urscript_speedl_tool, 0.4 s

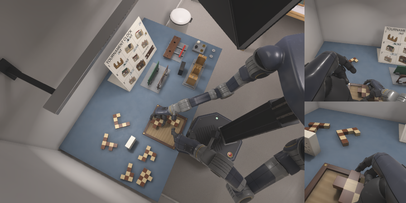R 60 1162 284, -24 85 -48, -90 -1 43, 47, tips 15 5 124, 15 88 126, 7 45 62, -10 43 56, -22 41 51. L 155 816 159, 5 77 64, 100 0 -7, 39, tips 15 -10 124, 16 -83 125, 6 -44 74, -10 -40 66, -22 -40 59. Base. Camera 1208, 2 94 34, 100 -2 0

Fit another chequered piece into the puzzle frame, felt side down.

speedl(in_tool([-0.005, -0.004, 0.010, 0.00, 0.04, 0.00]), a=5) # right
rq_move(171) # right
set_thumb([0.000, 0.000, 0.000]) # right
set_index([0.000, 0.000, 0.000]) # right
set_middle([0.000, 0.000, 0.000]) # right
set_ring([0.000, 0.000, 0.000]) # right
set_little([0.000, 0.000, 0.000]) # right
speedl(in_tool([0.000, 0.000, 0.000, 0.00, 0.00, 0.00]), a=5) # left
rq_move(152) # left
set_thumb([0.000, 0.000, 0.000]) # left
set_index([0.000, 0.000, 0.000]) # left
set_middle([0.000, 0.000, 0.000]) # left
set_ring([0.000, 0.000, 0.000]) # left
set_little([0.000, 0.000, 0.000]) # left
set_base([0.000, 0.000, 0.000])
